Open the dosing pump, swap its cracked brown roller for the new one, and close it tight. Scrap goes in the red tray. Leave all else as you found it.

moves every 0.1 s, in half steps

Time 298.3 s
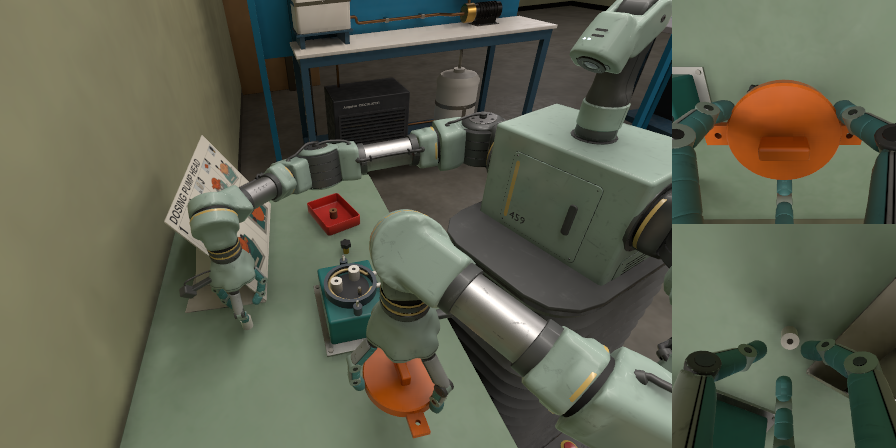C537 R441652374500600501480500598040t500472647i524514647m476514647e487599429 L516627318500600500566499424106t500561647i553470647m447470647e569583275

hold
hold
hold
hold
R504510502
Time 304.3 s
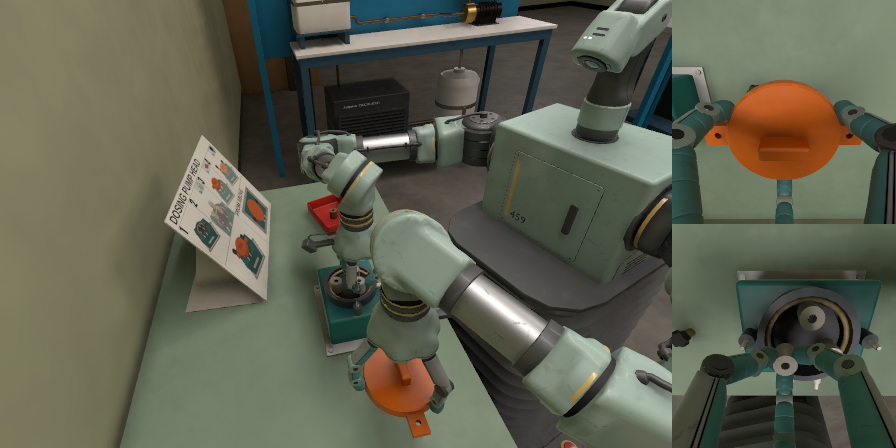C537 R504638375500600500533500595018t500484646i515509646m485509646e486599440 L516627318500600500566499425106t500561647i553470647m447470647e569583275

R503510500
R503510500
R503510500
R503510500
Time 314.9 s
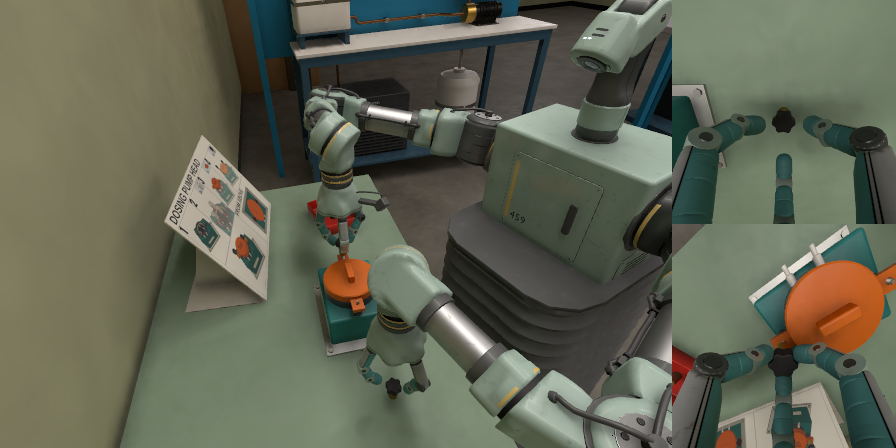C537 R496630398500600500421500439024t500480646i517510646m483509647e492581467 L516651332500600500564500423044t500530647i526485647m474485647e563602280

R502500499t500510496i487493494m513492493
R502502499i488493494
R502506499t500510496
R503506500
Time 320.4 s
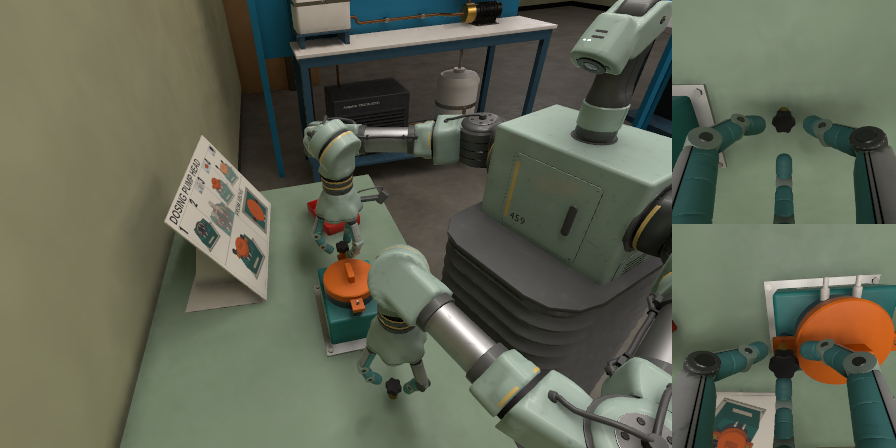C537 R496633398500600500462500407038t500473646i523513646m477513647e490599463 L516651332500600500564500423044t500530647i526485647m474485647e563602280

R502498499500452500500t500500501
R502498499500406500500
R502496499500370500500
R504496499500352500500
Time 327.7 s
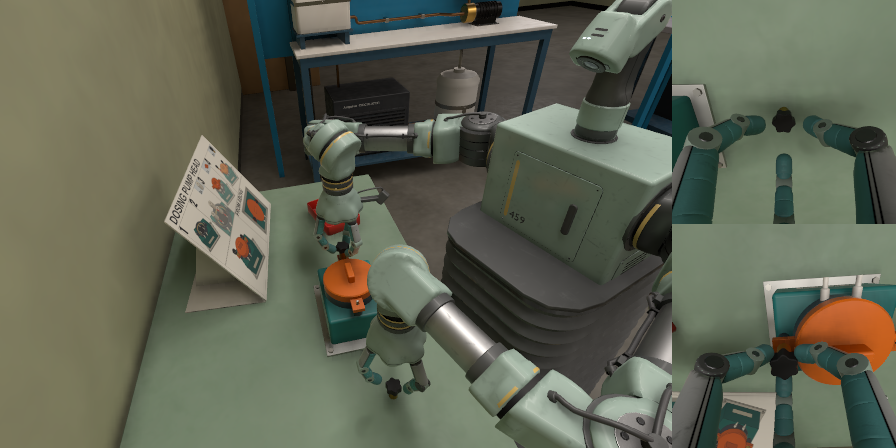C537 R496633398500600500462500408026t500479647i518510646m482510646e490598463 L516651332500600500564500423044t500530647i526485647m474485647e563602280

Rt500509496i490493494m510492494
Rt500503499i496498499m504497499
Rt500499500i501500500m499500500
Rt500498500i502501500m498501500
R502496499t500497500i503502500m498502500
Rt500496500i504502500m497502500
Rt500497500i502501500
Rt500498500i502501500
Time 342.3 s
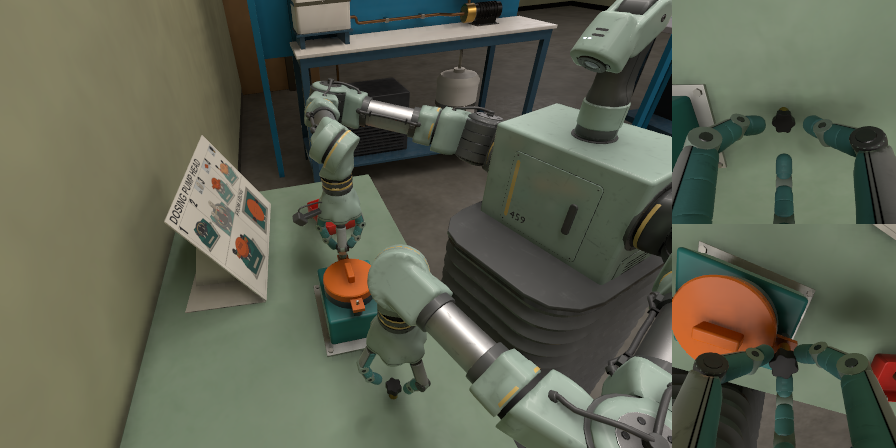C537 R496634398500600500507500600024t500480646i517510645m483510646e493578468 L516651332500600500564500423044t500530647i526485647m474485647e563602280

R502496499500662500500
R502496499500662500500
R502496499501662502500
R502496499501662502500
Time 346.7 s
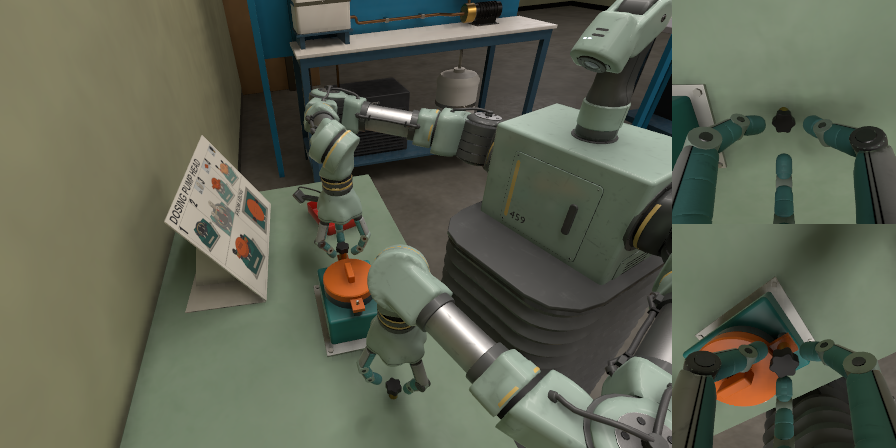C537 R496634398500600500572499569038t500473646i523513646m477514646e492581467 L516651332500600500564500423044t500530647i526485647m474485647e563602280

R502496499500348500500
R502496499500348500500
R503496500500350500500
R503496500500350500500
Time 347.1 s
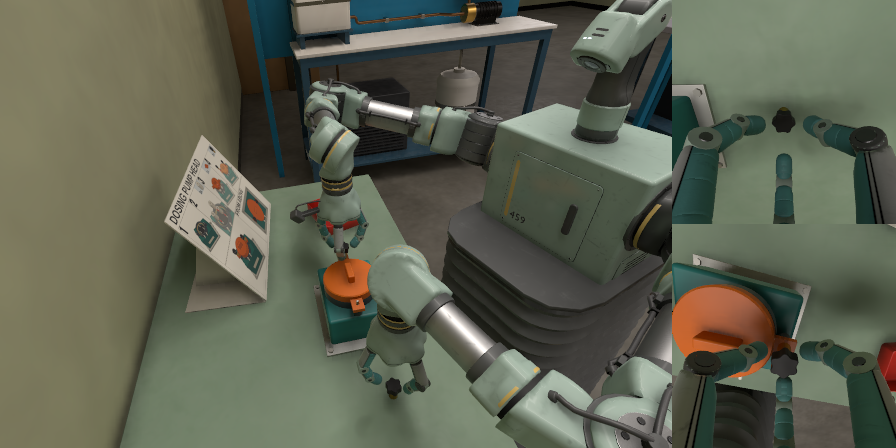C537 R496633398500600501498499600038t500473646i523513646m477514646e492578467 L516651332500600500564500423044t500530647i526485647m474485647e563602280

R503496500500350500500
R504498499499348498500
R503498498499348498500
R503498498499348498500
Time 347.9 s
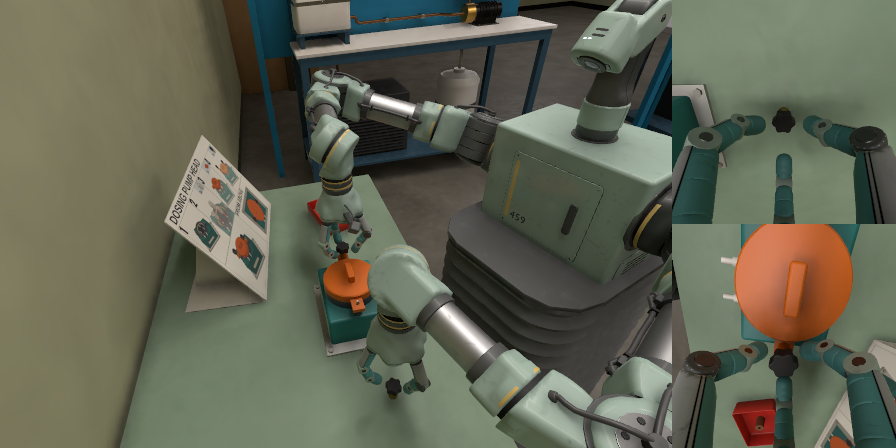C537 R496633398500600500402500518038t500473646i523513646m477514646e494572468 L516651332500600500564500423044t500530647i526485647m474485647e563602280

hold
hold
hold
Rt500503500i497498500m503498500
Rt500511500i490494500m510494500
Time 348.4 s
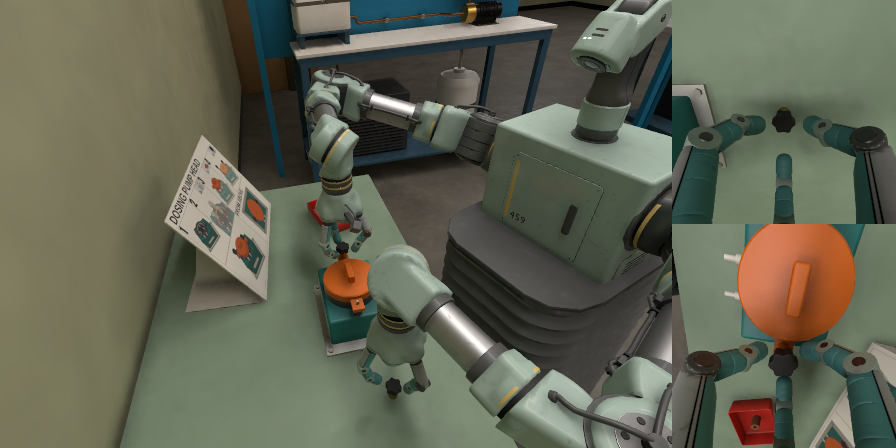C537 R496633398500600500401500516037t500474646i522513646m477513646e494572468 L516651332500600500564500423044t500530647i526485647m474485647e563602280

R504498499
Rt500508500
Rt500505496i493496495m508495495
Rt500514492i481489487m519488487
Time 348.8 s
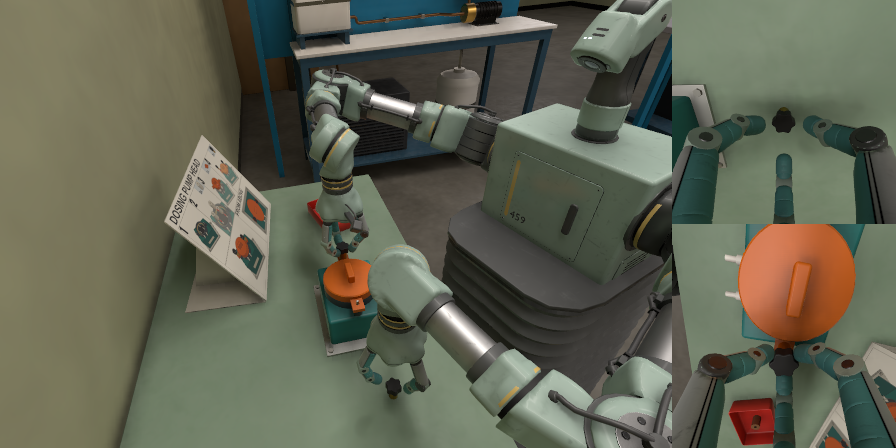C537 R496633398500600500401500516024t500480647i517510647m483510647e494572468 L516651332500600500564500423044t500530647i526485647m474485647e563602280

Rt500523486i471483478m529483478
hold
Ri473484480m527484480
hold
R502496499500506500500
R503496498498544501500
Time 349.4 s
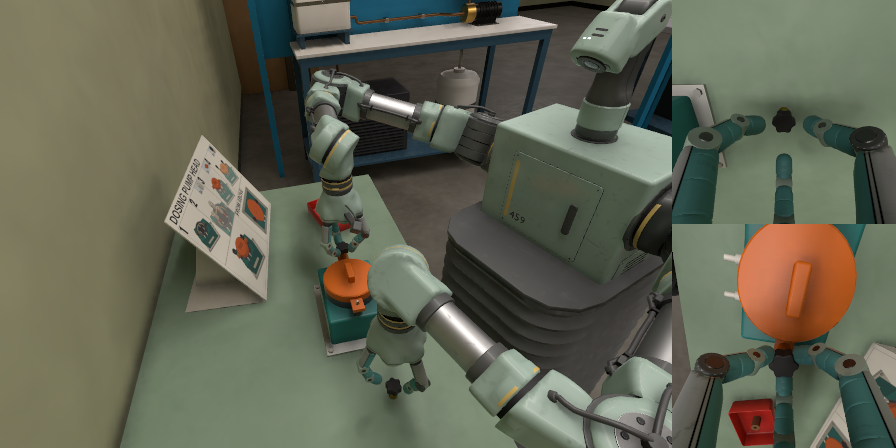C537 R496634398500600500401500517021t500481645i516509645m484509646e494572468 L516651332500600500564500423044t500530647i526485647m474485647e563602280

R503496498498586501500
R503496498498618501500
R503496498500634500500
R503496498500640500500
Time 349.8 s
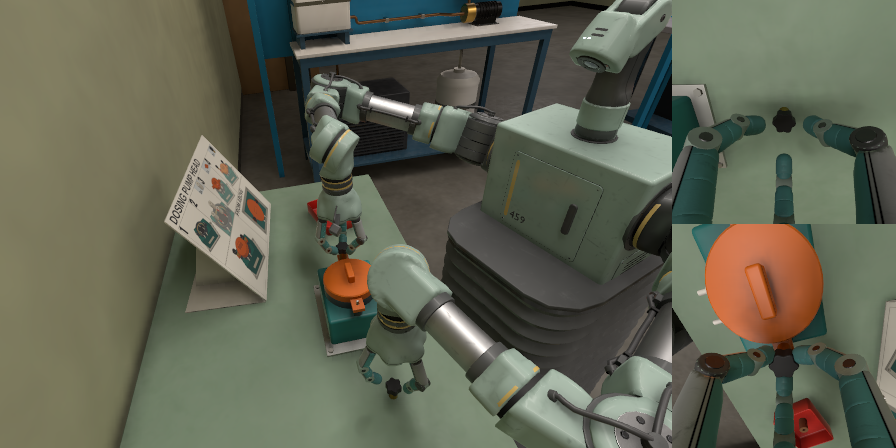C537 R496634398500600500423500564021t500482645i516509645m484510646e493574468 L516651332500600500564500423044t500530647i526485647m474485647e563602280

R503494498500644500500
R503496498500644500500
R503494498500644500500
R503494498500644500500
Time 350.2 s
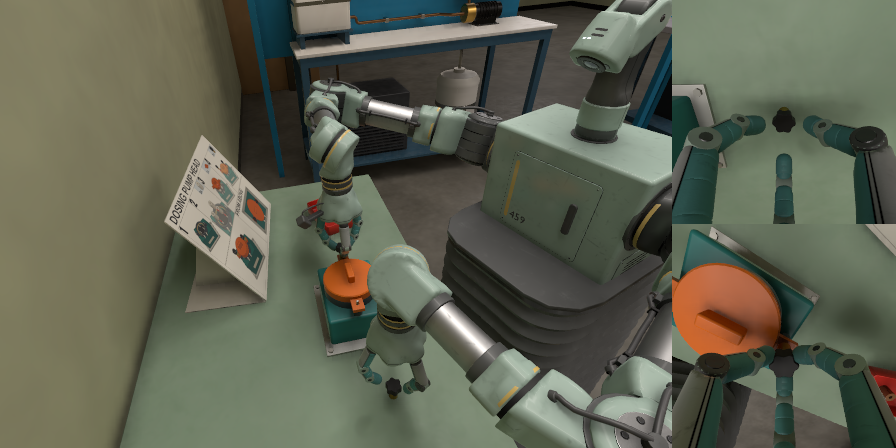C537 R496634398500600500490500600021t500482645i516509645m484510646e493578468 L516651332500600500564500423044t500530647i526485647m474485647e563602280

R503494498500644500500
R503494498501644502500
R503494498501644502500
R503494498500644500500
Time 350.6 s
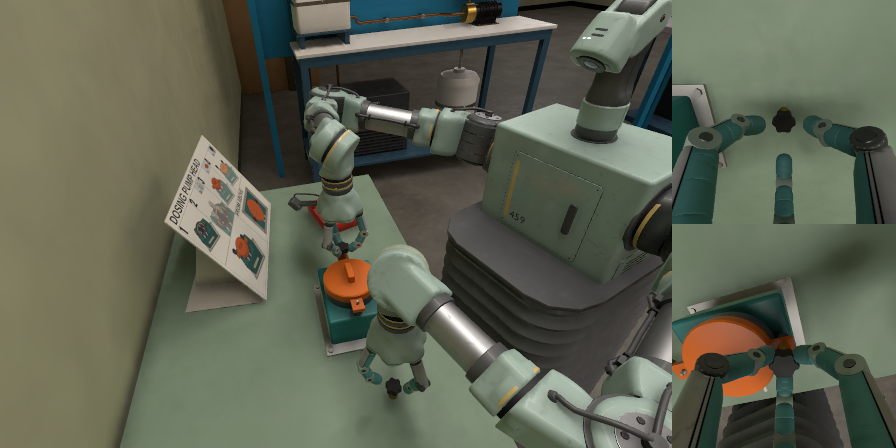C537 R496634398500600500563500577021t500482645i516509645m484510646e492581467 L516651332500600500564500423044t500530647i526485647m474485647e563602280

R503494498500644500500
R503494498500644500500
R503494498500638500500
R503494498500618500500
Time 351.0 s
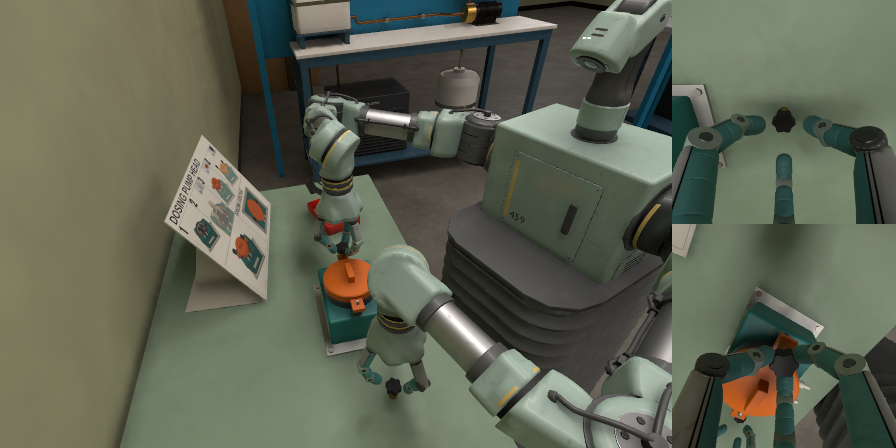C537 R496634398500600500599500511021t500481645i516509645m485510645e491585467 L516651332500600500564500423044t500530647i526485647m474485647e563602280

R503494498500594500500
R502494499500576500500e498506494
R502494499500566500500t500521488i471485480m525482481
R502494499500562500500
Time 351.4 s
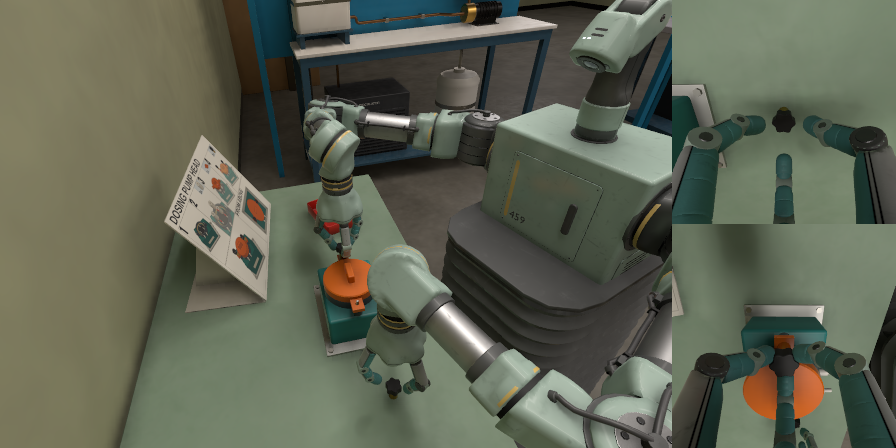C537 R496634398500600500593500464021t500481645i517508645m485510645e491587466 L516651332500600500564500423044t500530647i526485647m474485647e563602280

R504494499500562500500
R503494498500562500500
R504494499500560500500
R503494500500560500500
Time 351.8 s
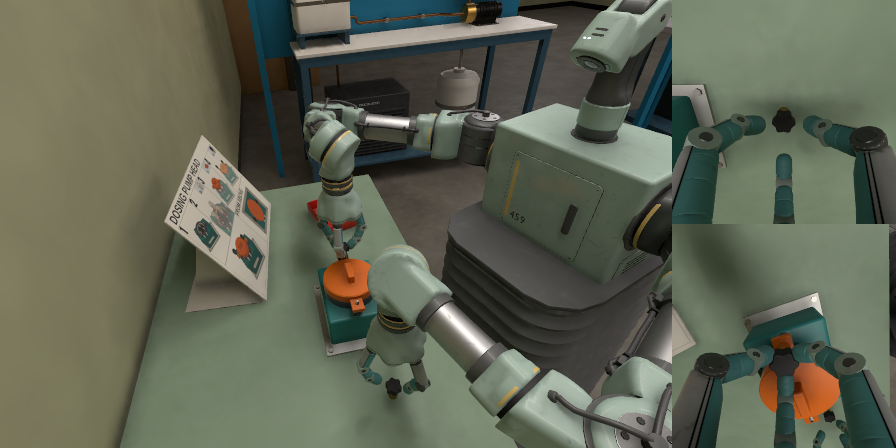C537 R496634398500600500576500435021t500481645i517507646m486510645e491589466 L516651332500600500564500423044t500530647i526485647m474485647e563602280

R503494500500560500500i470488480m523481481
R504494499500562500500
R504494499500560500500
R504494499500550500500i469489479m522479481
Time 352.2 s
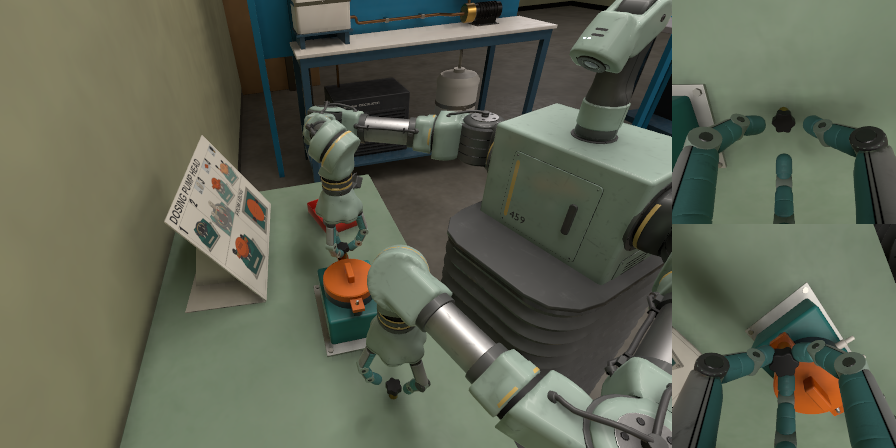C537 R496634398500600500552500414021t500481645i518507646m486511645e490591466 L516651332500600500564500423044t500530647i526485647m474485647e563602280

R504494499500538500500
R504494499500528500500
R504494499500524500500
R504494499500522500500t501522488i467490479m521477482
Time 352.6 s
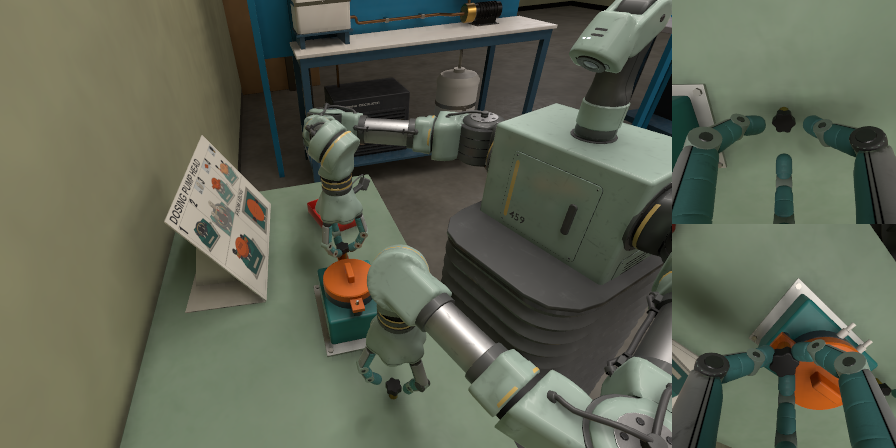C537 R495634398500600500536500407021t500481645i518506646m487511645e490592465 L516651332500600500564500423044t500530647i526485647m474485647e563602280

R504494499500522500500
R504496499500494500500t501522488i467492480m520477482
hold
hold
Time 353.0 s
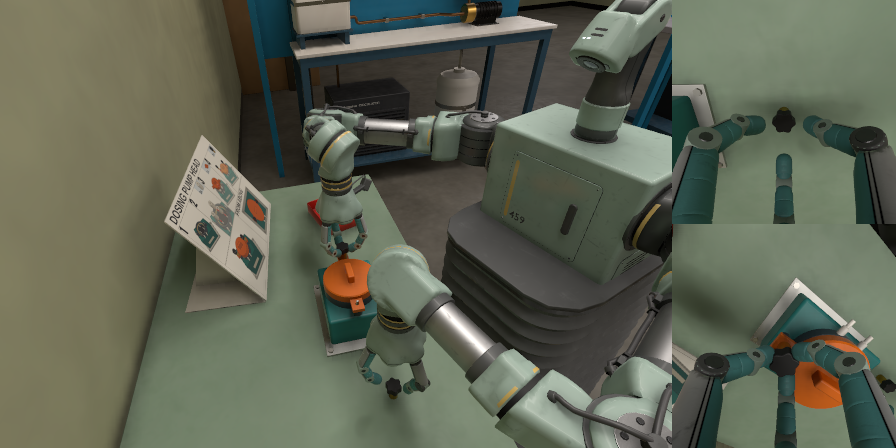C537 R496634398500600500534500406021t500481645i518507646m486511645e490592465 L516651332500600500564500423044t500530647i526485647m474485647e563602280

Rt501522488i467491479m520476482
hold
Rt501513494i481493490m514487491 L503504500
Rt500501499i498499499m502499499 L502516499500502500500
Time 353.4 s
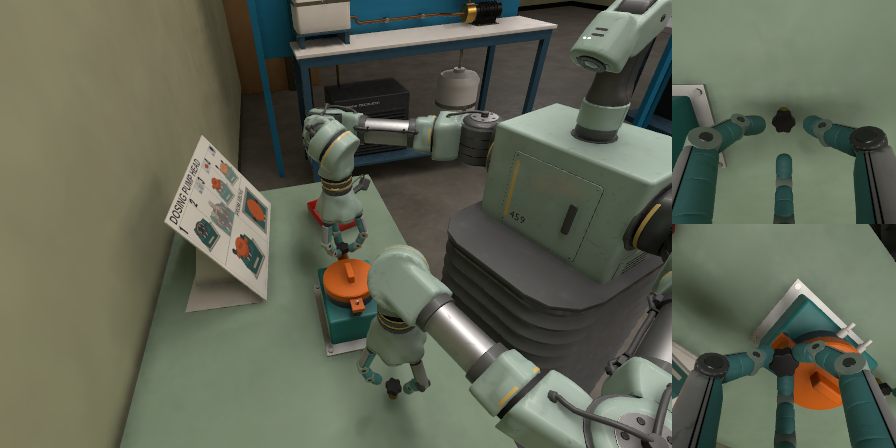C537 R496634398500600500536500407022t500481645i518507646m486510645e490592465 L516651332500600500564500423044t500530647i526485647m474485647e563602280

R503490500t500499500i501501500m499501500 L502528499500504500500
R504476499t500498500i502501500m498501500 L502536499500506500500
R504462499501502502500t500497500i502502500m497501500 L503538500
R503454498t500493500i506504500m493503500 L503534500
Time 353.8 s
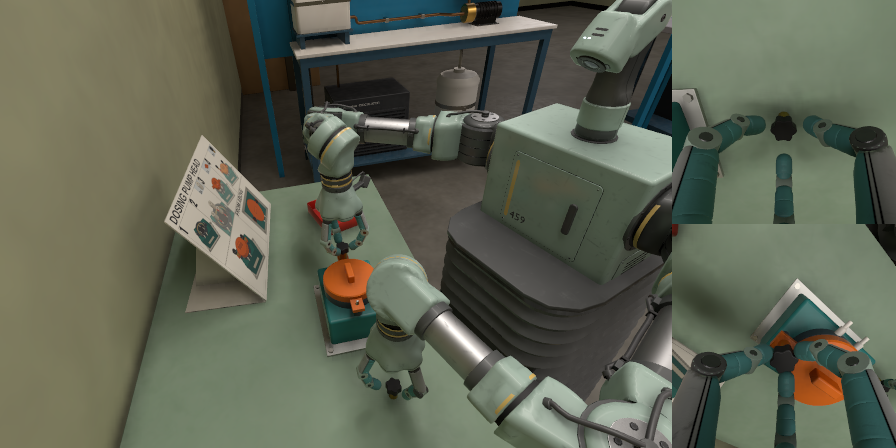C537 R496631398500600500536500407028t500478646i520509646m483512646e490590465 L516657332500600500562500422044t500530647i526485647m474485647e563605281

R503458498t500492500i507506500m491504500 L503526500
R503472500m492503500 L502516499
Rt500497501
Ri501502501m497500501
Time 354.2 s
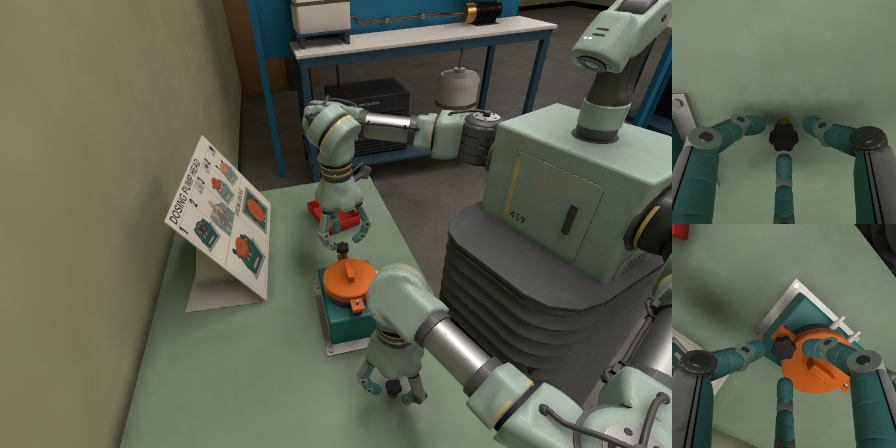C537 R496626398500600500535500406044t500470646i527514646m475516646e490587464 L516660332500600500562500421044t500530647i526485647m474485647e563607281

Rt500499501
hold
hold
R501492514 Lt500492500i493504500m507504500
R500484534 Lt500487500i489506500m511506500
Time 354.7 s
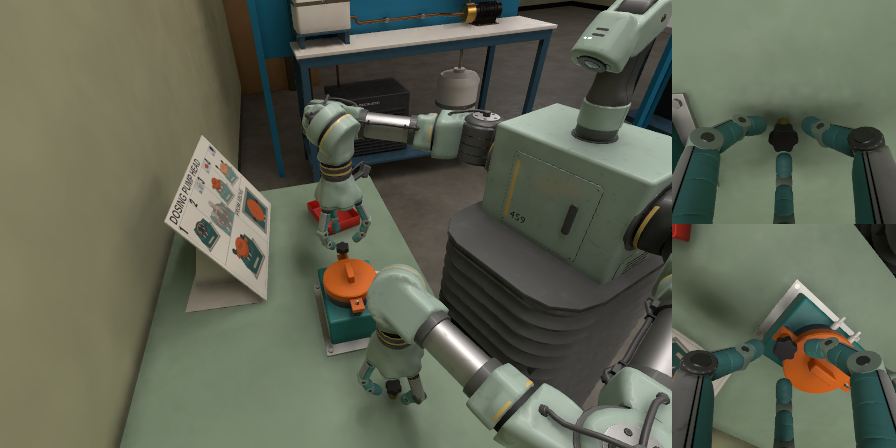C537 R495626399500600500535500406047t500469647i527515647m473516647e490587465 L516661332500600500562500421037t500526647i523487647m477487647e563608281

R497474564 Lt500487500i489506500m511506500
R497464588 L503494500t500498499i497501499m503502499
R496458607 L503478500t500496498i494504497m506503497
R494454618 L503458500
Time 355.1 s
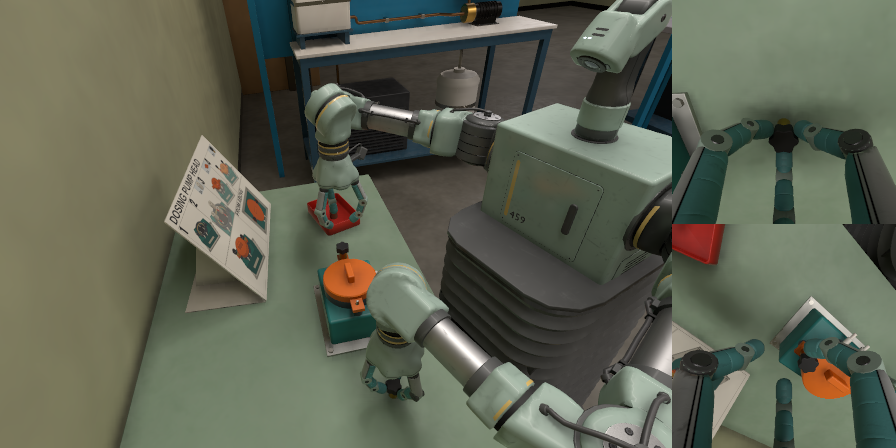C537 R494621412500600500535500406047t500469647i527515647m473516647e495584477 L516659332500600500562500421024t500520646i517490647m483490647e563607281

R493454621500500500500 L503428500t500497499i496503498m504502498
R493452623 L503402500
R495454620 L502380503
R495456612500500500500 L499370508500496500500i496502498
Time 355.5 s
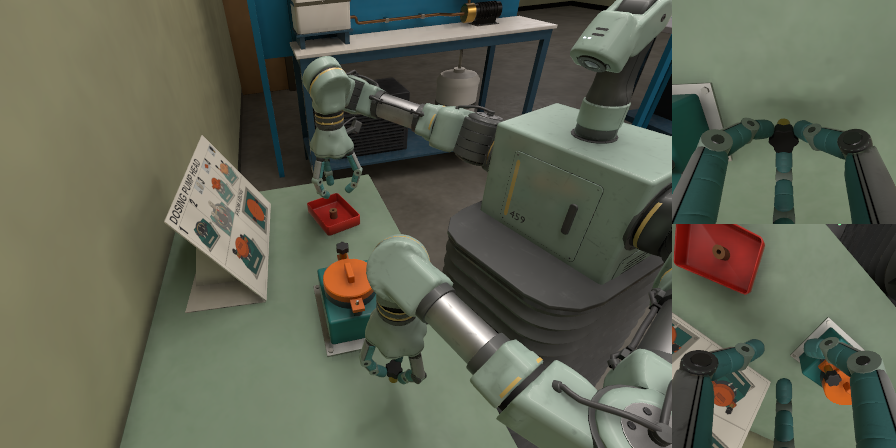C537 R493614432500600500535500406047t500469647i527515647m473516647e506581494 L516644332500600500562500422024t500520647i518490647m483490646e562598280

R497464591 L491374529500490500500
R498472568 L481386553500482500500
R500482542 L470414581500476500500
R501490522 L459440601500472500500
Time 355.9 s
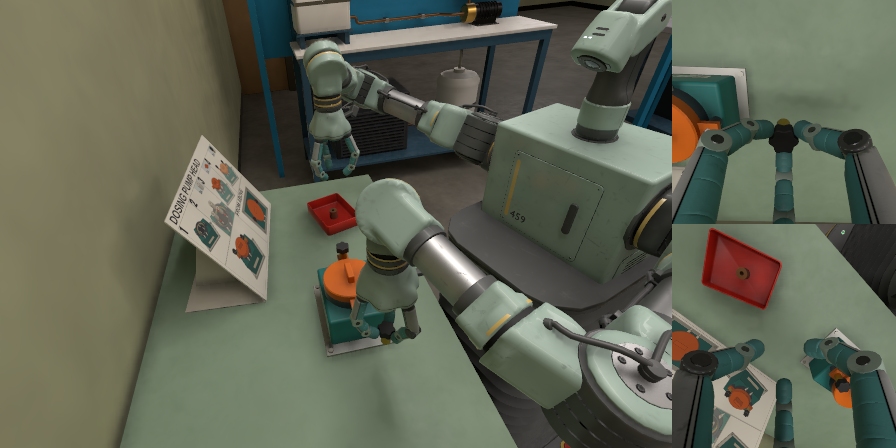C537 R492610443500600499535499406047t500469647i527515647m473516647e514581502 L512628341500600500569500428024t500520647i518490646m483490646e557585287

L453466613500472500500
L451482617501474502500
L457498605501480502500
L469512587501484502500
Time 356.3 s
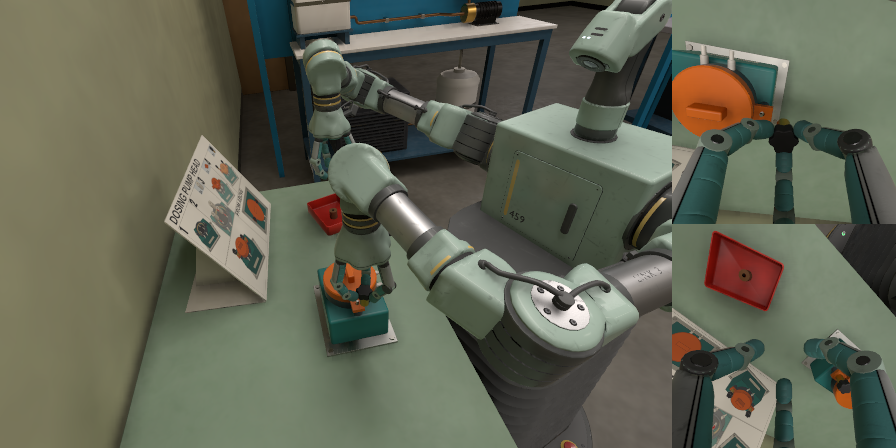C537 R492610443500600500535500406047t500469647i527515647m473516647e514581503 L505625359500600500578500438024t500520647i518490646m483490646e548582303

L481524556
L491530531501494502500
L497524512
hold
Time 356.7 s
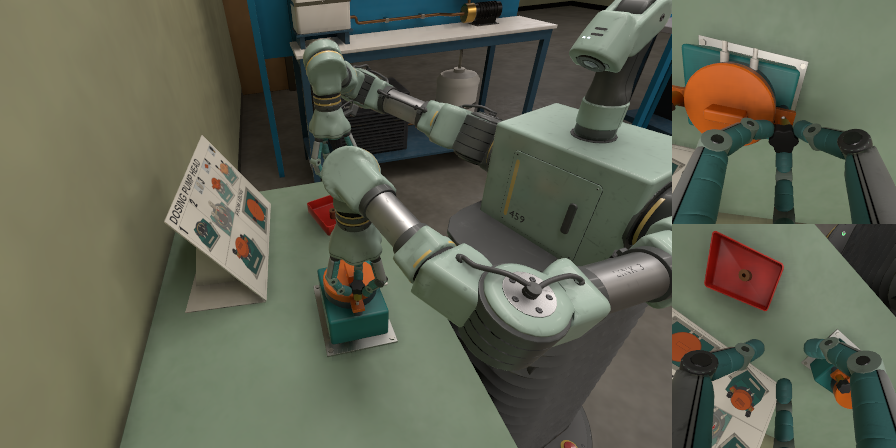C537 R492610443500600500535500406047t500469647i527515647m473516647e514581503 L502629364500600500581500441024t500520647i518490646m483490646e544586310

hold
hold
hold
Lt500495498i495504498m504503498
L502500499t500493497i492506496m508505496
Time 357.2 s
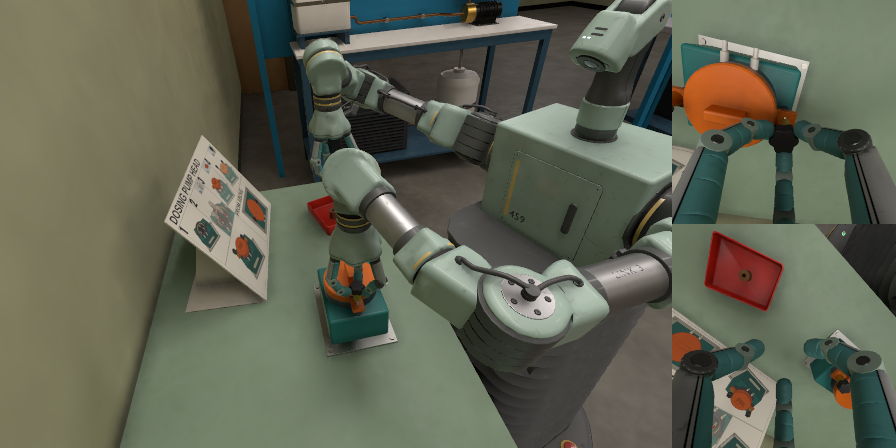C537 R492610443500600500535500406047t500469647i527515647m473516647e514581503 L502630364500600500581500441024t500520646i517490646m483490646e544586310

Li491506496
L502504499t500493497
L504506499
L504508499
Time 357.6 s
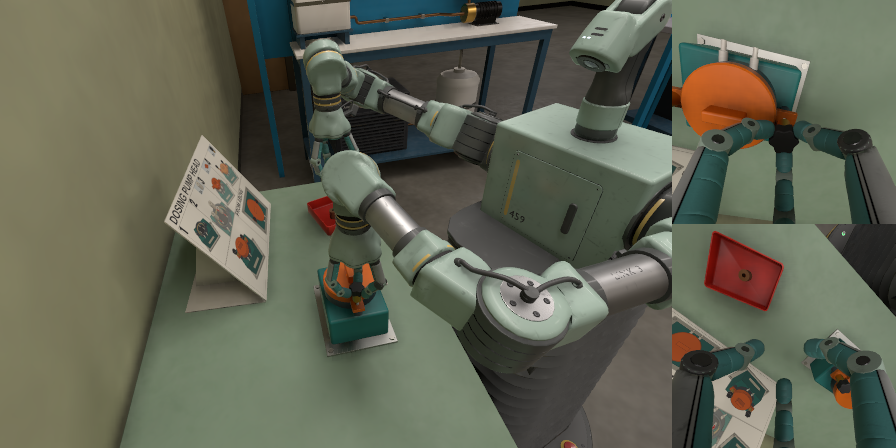C537 R492610443500600500535500406047t500469647i527515647m473516647e514581503 L502631364500600500581500441023t500519646i517491646m483490646e544587310

L504508499
L502508499
L502506499
L502504499
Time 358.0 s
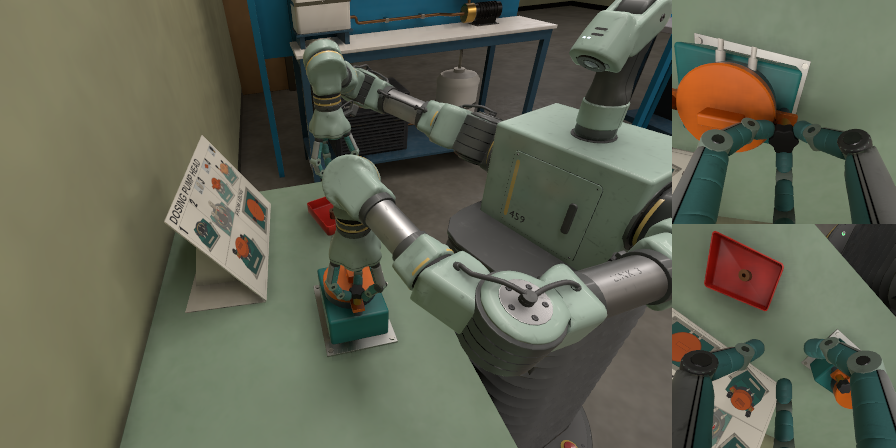C537 R492610443500600500535500406047t500469647i527515647m473516647e514581503 L502633364500600500581500441023t500519646i517491646m483490646e544588309

hold
hold
L504500499497546500500t500492496i490506495m509506496
L503500500497592500500t500490496i488508494m511507495
L502500499497628500500t500489495i487509493m513508494e503478500
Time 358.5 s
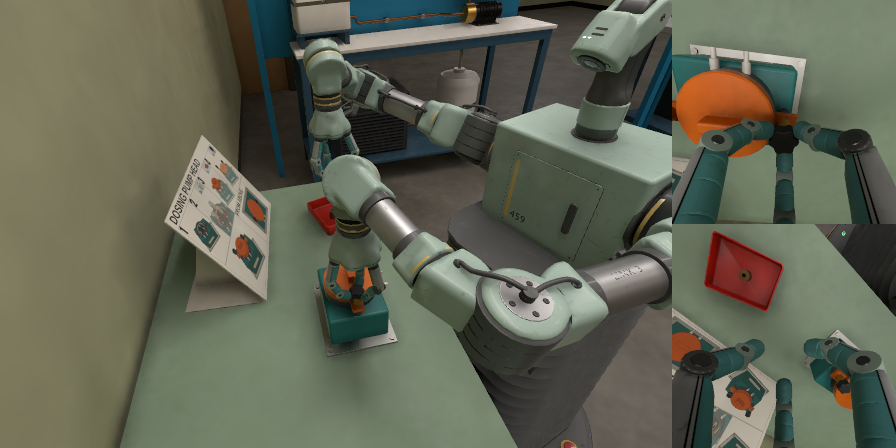C537 R492610443500600500535500406047t500469647i527515647m473516647e514581503 L502633364500600499568500427022t500519646i516490646m483491646e544587310

L502500499500644500500t500488494i486510492m515508492
L502500499500648500500
L502500499500650500500
L502500499500652500500t500488495
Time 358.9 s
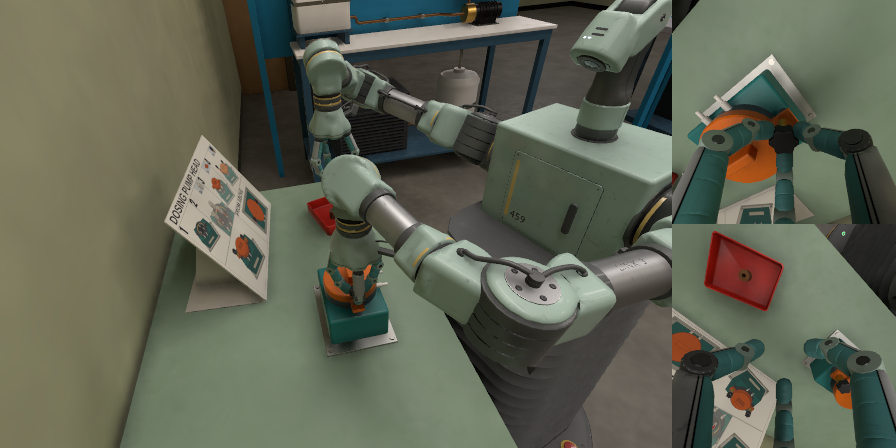C537 R492610443500600500535500406047t500469647i527515647m473516647e514581503 L502633364500600499497499400022t500519646i516491646m483491646e545582309

L502500499499652498500
L502500499499652498500
L502500499500650500500
L503500498502650499500
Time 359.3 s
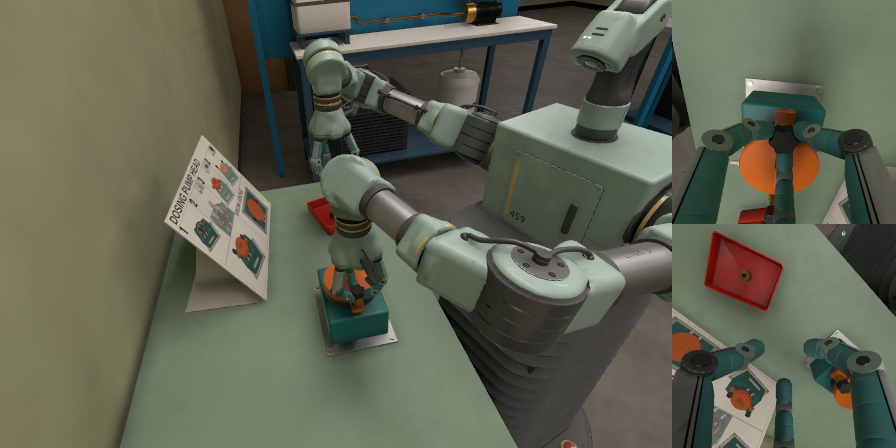C537 R492610443500600500535500406047t500469647i527515647m473516647e514581503 L502633364500600499424499435022t500519646i517491646m483491646e546577310

L503500498500652500500
L503500498500652500500e500482507
L504500499500652500500
L504500499500652500500
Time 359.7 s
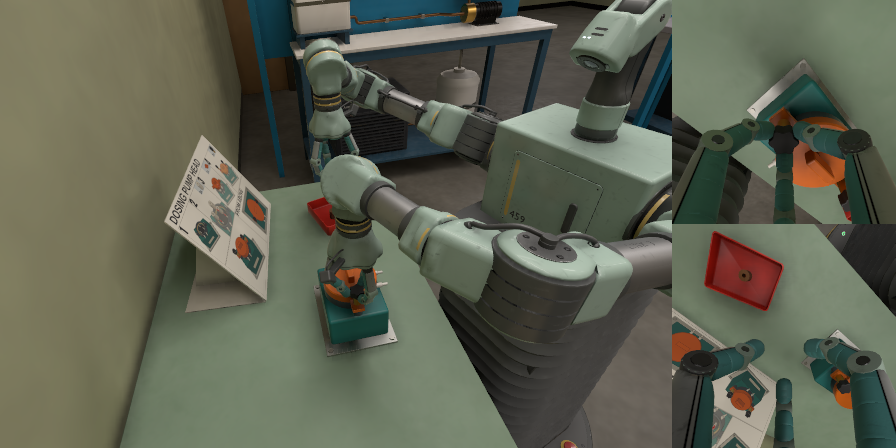C537 R492610443500600500535500406047t500469647i527515647m473516647e514581503 L502633364500600499401500511022t500519646i516490646m483491646e547573310

L503500498499652498500
L503500498499650498500
L502500499499650498500
L503500498500650500500
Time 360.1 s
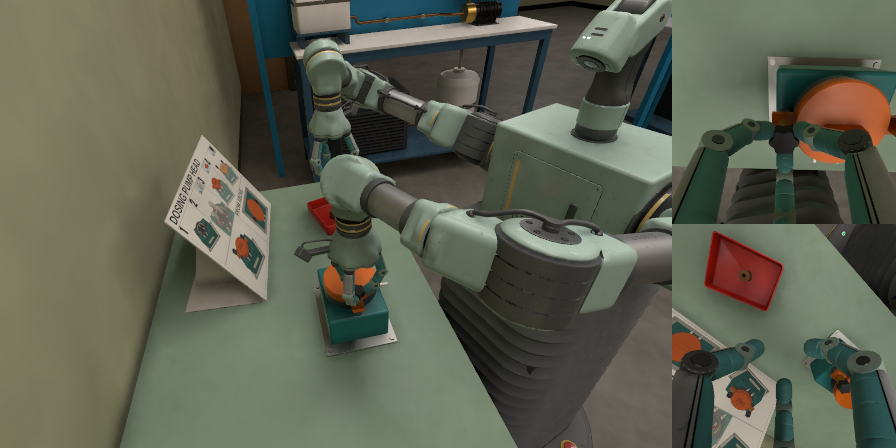C537 R492610443500600500535500406047t500469647i527515647m473516647e514581503 L502633364500600499440501580022t500519646i516491646m483491646e547569311

L503500498500652500500i487511492m515507493e499492506
L503500498500652500500
L503500498499652498500
L503500498499652498500
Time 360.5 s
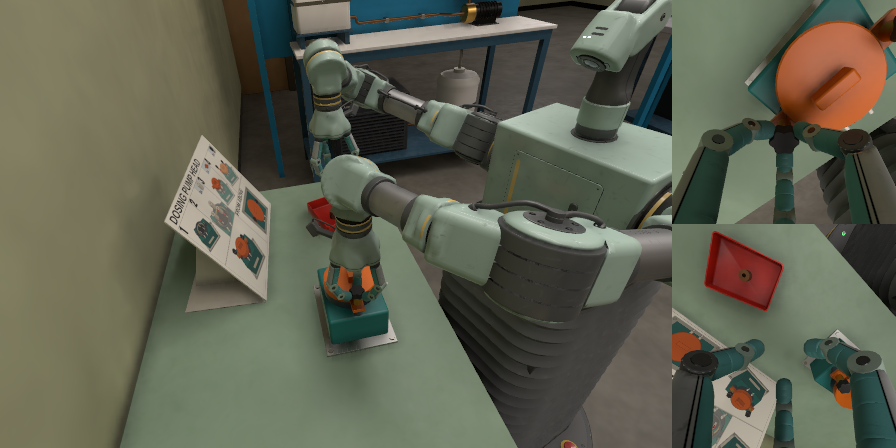C537 R492610443500600500535500406047t500469647i527515647m473516647e514581503 L502633364500600499518501598022t500519646i517491646m483491646e548567311

L502500499499652498500
L502500499500652500500
L503500498500650500500
L503500498500652500500
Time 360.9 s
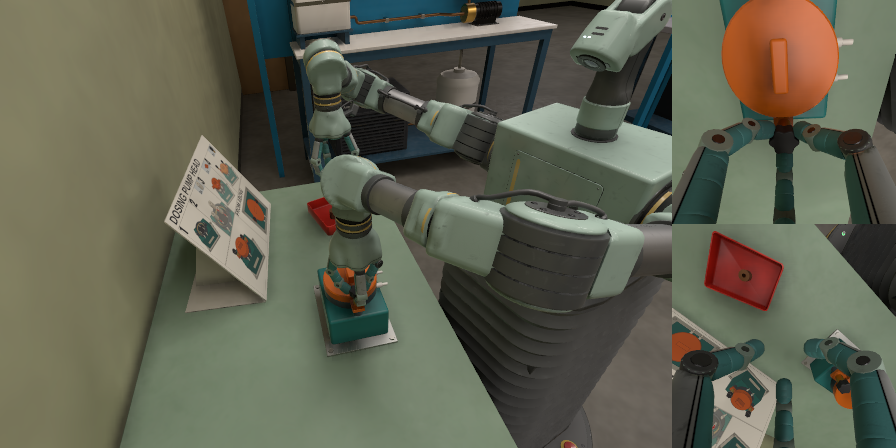C537 R492610443500600500535500406047t500469647i527515647m473516647e514581503 L502633364500600500585500553022t500519646i517491646m483491646e548565312

L503500498499644498500
L502500499499606498500
hold
L502500499500526500500
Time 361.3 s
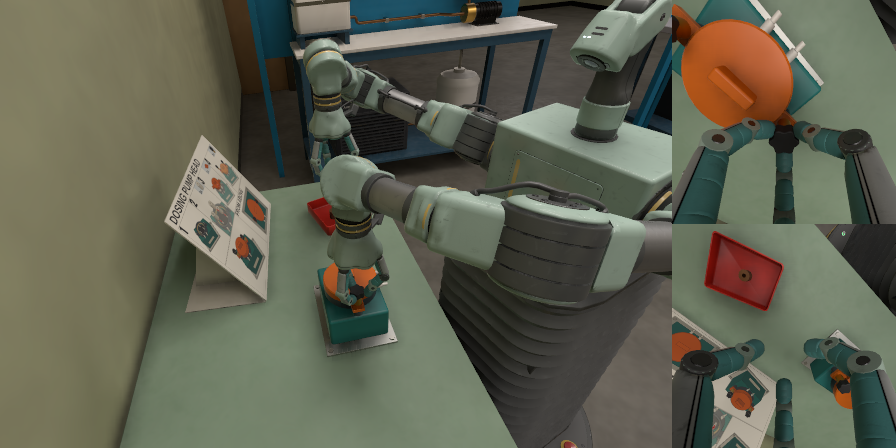C537 R492610443500600500535500406047t500469647i527515647m473516647e514581503 L502633364500600499600500493022t500519646i517491646m484491646e548563312

hold
hold
hold
L502498499
hold
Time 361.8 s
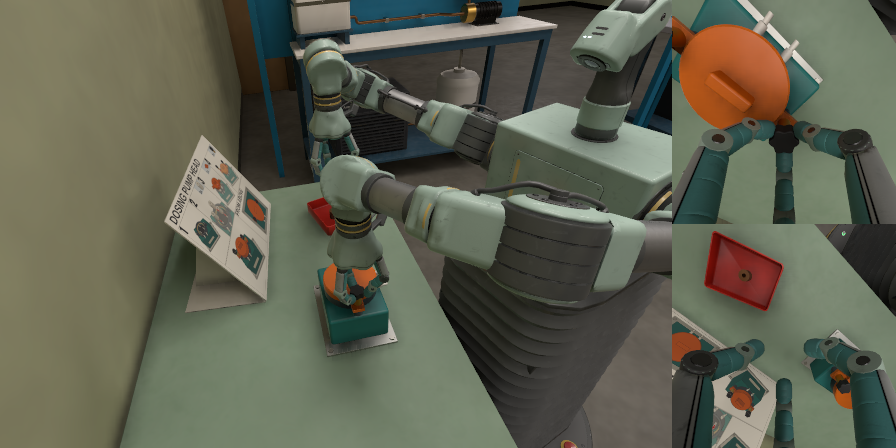C537 R492610443500600500535500406047t500469647i527515647m473516647e514581503 L502633364500600499599500489022t500519646i517492646m484491646e548563312

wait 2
Lt500489495i488508494m512506495
Lt500495498i495503498m505503498
Lt500501500i501500500m499500500
Lt500502500i502499500m498499500
Lt500503500i502499500m498498500
L504498499t500503500i503498500m497498500
Lt500505500i504497500m496497500
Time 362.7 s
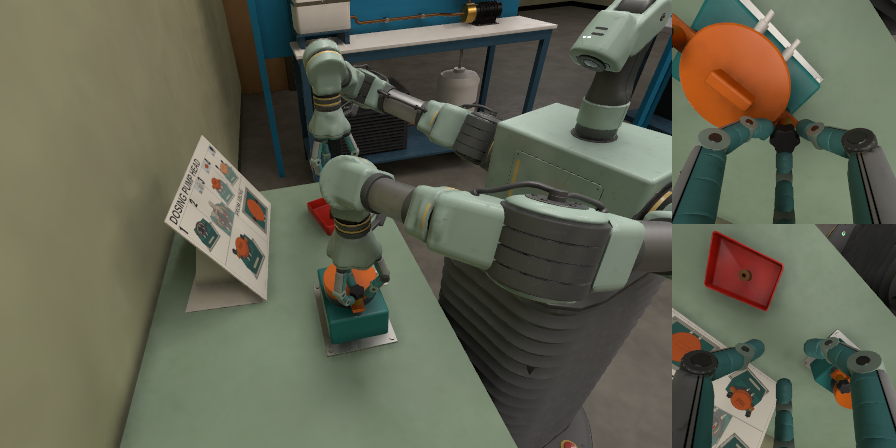C537 R492610443500600500535500406047t500469647i527515647m473516647e514581503 L502633364500600499599500489029t500523646i520490646m481489646e548563312

Li503497500m496498500
Lm497498500
hold
L503498500500498500500
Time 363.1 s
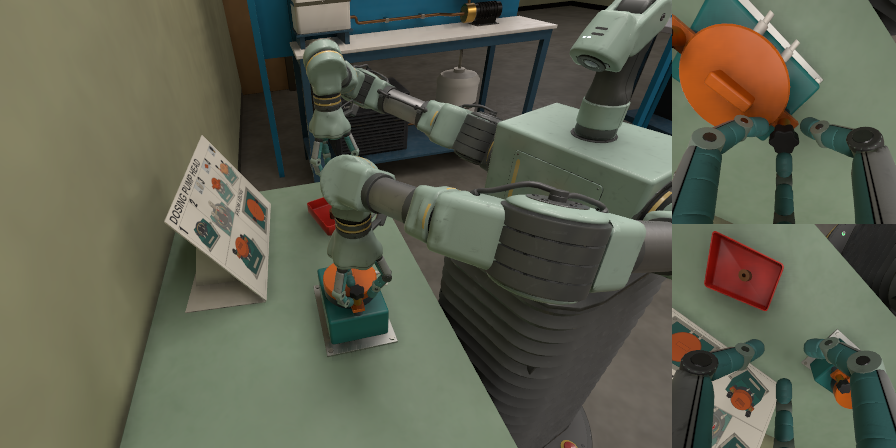C537 R492610443500600500535500406047t500469647i527515647m473516647e514581503 L502633364500600499599500489037t500527646i523487646m477487646e548563312

L502498499500462500500i501499500
L503500498501414502500
L503500498501372502500
L504498499501352502500
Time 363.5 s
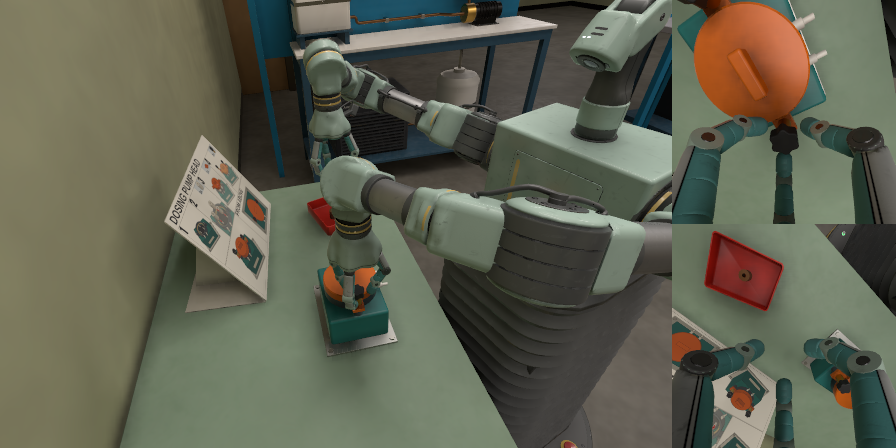C537 R492610443500600500535500406047t500469647i527515647m473516647e514581503 L502633364500600500594500534038t500527646i524487646m477487646e548564312

L503498500501344502500
L503496500501340502500
L502496499500338500500
L503496498500338500500
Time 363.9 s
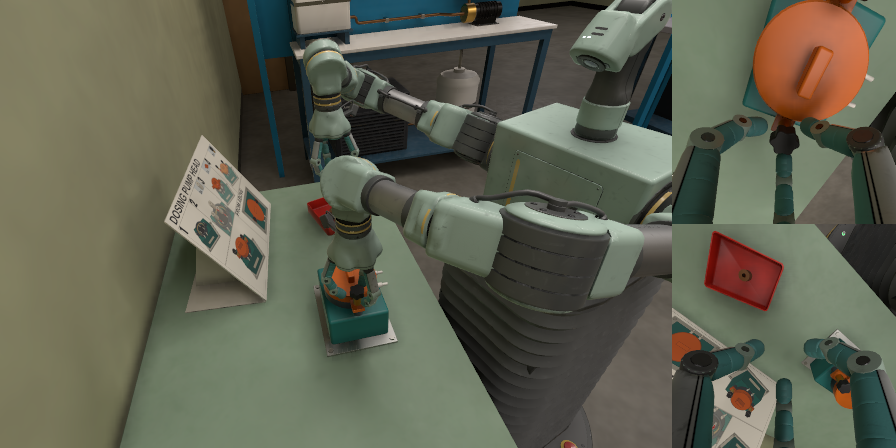C537 R492610443500600500535500406047t500469647i527515647m473516647e514581503 L502633364500600500535500594038t500527646i524487646m477487646e548565312

L503496498500338500500e495520496
L504498499501338502500
L504498499501338502500
L504498499500338500500
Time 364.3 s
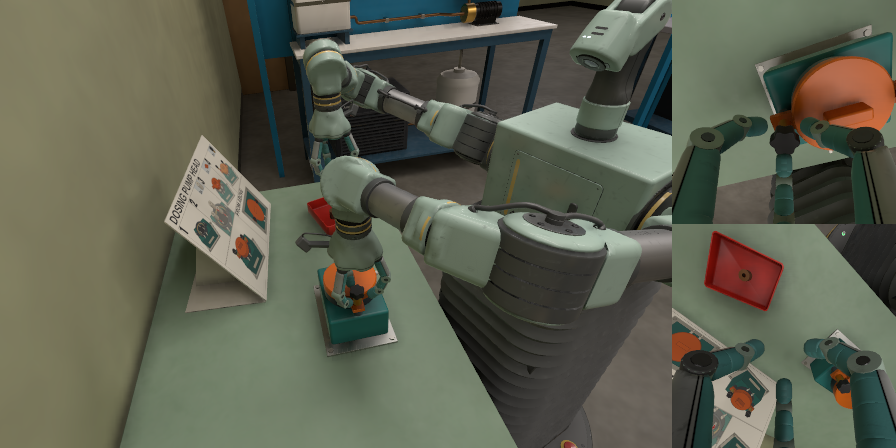C537 R492610443500600500535500406047t500469647i527515647m473516647e514581503 L502633364500600500450500587038t500527646i524487646m477487646e548568310

L503496500500340500500
L503496500500340500500
L503496500500340500500
L503498500500338500500e494526499
